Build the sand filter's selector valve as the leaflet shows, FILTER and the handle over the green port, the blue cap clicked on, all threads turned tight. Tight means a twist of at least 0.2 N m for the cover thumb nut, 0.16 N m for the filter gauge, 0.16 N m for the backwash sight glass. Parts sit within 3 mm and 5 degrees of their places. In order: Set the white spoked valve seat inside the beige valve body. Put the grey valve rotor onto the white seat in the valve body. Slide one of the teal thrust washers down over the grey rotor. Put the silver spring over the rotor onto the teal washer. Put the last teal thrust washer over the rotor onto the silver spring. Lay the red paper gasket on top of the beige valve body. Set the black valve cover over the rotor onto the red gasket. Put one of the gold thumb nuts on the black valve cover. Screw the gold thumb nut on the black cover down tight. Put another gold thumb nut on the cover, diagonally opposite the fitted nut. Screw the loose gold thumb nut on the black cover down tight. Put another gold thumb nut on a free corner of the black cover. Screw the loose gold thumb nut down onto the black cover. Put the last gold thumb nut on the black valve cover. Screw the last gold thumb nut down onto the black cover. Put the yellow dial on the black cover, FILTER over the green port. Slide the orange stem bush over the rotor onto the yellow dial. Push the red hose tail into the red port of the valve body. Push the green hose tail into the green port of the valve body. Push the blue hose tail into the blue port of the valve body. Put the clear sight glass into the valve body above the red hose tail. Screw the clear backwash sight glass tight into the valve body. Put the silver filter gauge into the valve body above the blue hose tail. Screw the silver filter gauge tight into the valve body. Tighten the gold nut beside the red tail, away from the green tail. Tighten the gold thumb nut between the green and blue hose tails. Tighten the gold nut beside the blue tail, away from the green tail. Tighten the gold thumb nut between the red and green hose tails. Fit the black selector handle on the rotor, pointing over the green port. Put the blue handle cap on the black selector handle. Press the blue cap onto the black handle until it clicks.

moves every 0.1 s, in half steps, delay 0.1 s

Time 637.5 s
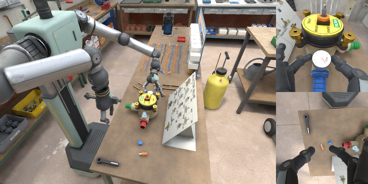C541 R458640373500600500522500598032t500474645i523598633m500524647r477603629e400555331 L512683464481548414402500522041t500530644i523414641m500471646r477414641e464618552

L493498502499460502500i500490494r500491494
L492500498499448502500
L490500497498434501500
L488496499498428501500t500499501i500492494m500501501r500491493
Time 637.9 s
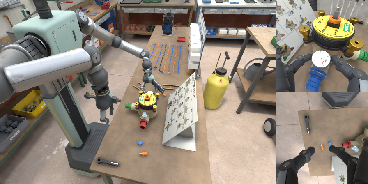C541 R458640373500600500522500598032t500474645i523598633m500524647r477603629e400555331 L512683464511548413401499487043t500530644i523404635m500470646r477406635e446629566

L489494501498436499500t500501501m500500501
L492496500498450499500t500498500i500495496m500506499r500495496
L494500498499470502500t500494499i500501500m500513497r500504503
L499502498500496500500t500490498i500505504m500518495r500506505
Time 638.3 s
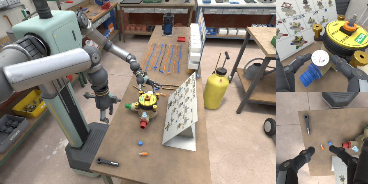C541 R458639373500600500522500598032t500474645i523598633m500524647r477603629e400555331 L511682465545548425415498448043t500530645i523399631m500469647r477399630e426639572

L502504499501538498500t500491498i500506505r500506505e556472500
L504504501501574496500t500491498i500506505m500517496r500506505
L505504503501580498500i500506505m500517496r500507505
L504502501502570501500i500507505r500507504
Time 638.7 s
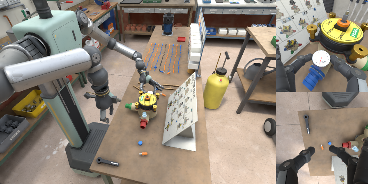C541 R458639374500600500522500598032t500474645i523598633m500524647r477603629e400555331 L512682465520547414403500477036t500526644i523405636m500473646r477406636e435634571

L502502499502562501500t500491498r500507504
L502502501502560499500r500507504
L502502501502552499500i500503502r500507504
L500502500502542499500t500492498i500502501m500512497r500505503
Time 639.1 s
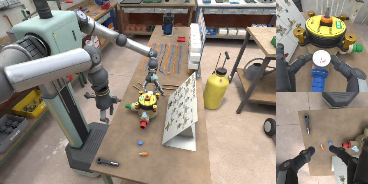C541 R458639373500600500522500598032t500474645i523598633m500524647r477603629e400555331 L512682464482547414402501521036t500527644i523411640m500473646r477414641e459622557

L501498502502526499500t500497499i500501500m500505499r500499500
Lt500500499i500499499m500499500r500496497
Lt500500499
L497498505501502498500i500498499m500498500
